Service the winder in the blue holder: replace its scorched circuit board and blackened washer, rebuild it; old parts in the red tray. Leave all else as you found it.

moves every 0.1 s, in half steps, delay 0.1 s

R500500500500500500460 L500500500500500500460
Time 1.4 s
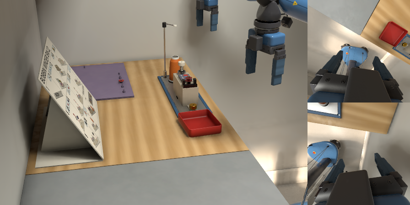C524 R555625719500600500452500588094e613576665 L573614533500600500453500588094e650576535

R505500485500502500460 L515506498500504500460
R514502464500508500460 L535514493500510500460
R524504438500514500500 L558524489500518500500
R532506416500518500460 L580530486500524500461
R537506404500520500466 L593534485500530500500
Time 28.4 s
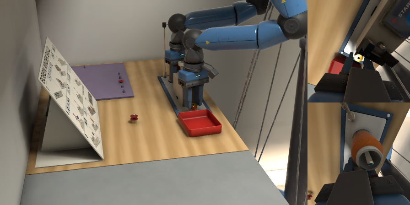C524 R521662654500600500591500542033e598587666 L531662596500600500591500542034e600582562

R501500502500596500500 L500500500500596500500
R503500501500598500500 L500500500500596500500
R502500499500592500467 L500500500500592500467
R500500500500560500500 L500498500500560500500
R500500500501518502500 L500498500500518500500
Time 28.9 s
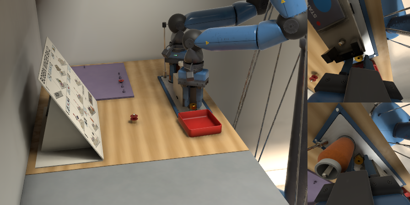C524 R521662654501600500589500454033e598587666 L530662596500600500589500454034e600582562

R500500500501466502500 L500500500500466500500
R500498500500424500500 L502500499500424500500
R500498500500406500500 L501500502498406501500
R500498500500402500500 L500500500500404500500
R500498500500404500500 L500500500501404502500
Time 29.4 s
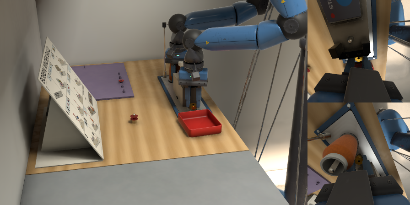C524 R521662654500600500599500490025e598587666 L531662596500600500600500490025e599582562

R500498500500404500500 L500500500500402500500
R500498500500402500500 L500500500500402500500
R500498500500408500510 L500500500500410500510
R500498500500440500508 L500500500500440500508
R502498499500482500500 L500500500500480500500
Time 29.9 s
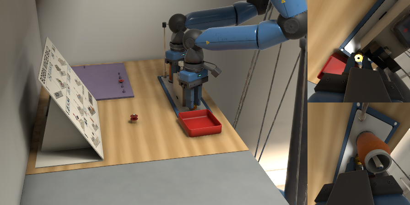C524 R521662654500600500569500572025e598587666 L531662596500600500569500572025e600582562

R502498499500534500500 L500500500500534500500
R500500500500576500500 L500500500500576500500
R500500500500594500500 L500500500500594500500
R500500500500598500500 L500498500500598500500
R500500500500598500500 L500498500500598500500
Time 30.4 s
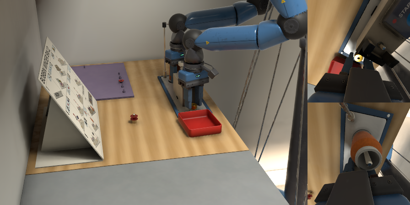C524 R521662654500600500591500542033e598588666 L531662596500600500591500542033e600582562

R500500500500596500500 L500500500500598500500
R500500500500596500500 L500500500500598500500
R500500500500592500467 L500500500500590500467
R500498500500560500500 L500500500500558500500
R500498500500526500500 L500500500500526500500
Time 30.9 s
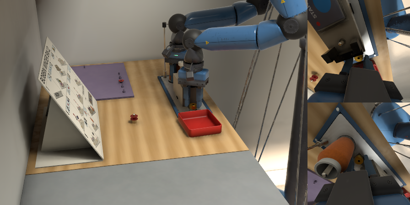C524 R521662654500600500589500454033e598587666 L530662596500600500589500454033e599582562

hold
R500500500
hold
hold
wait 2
R500500500500458500500 L500498500500460500500
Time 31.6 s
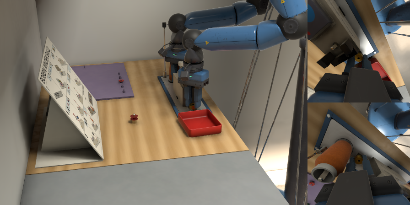C524 R521662654500600500583500444025e598587666 L530662596501600500583500444025e599582562

R500500500500418500500 L500498500500418500500
R500500500500404500500 L500498500500404500500
R500500500500404500500 L500498500500404500500
R500500500500404500500 L500498500500402500500
R500500500500404500500 L500498500500402500500
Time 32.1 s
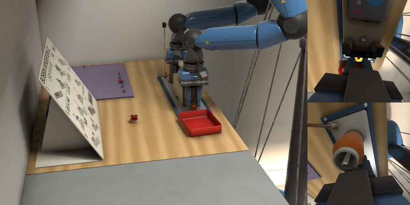C524 R521662654500600500599500517025e598587666 L531662596500600500598500517025e600582562

R500500500500402500500 L500498500500404500500
R500500500500408500510 L500498500500410500510
R500500500500440500508 L500498500500440500508
R500500500500482500500 L500498500500480500500
R500500500500534500500 L500500500500534500500
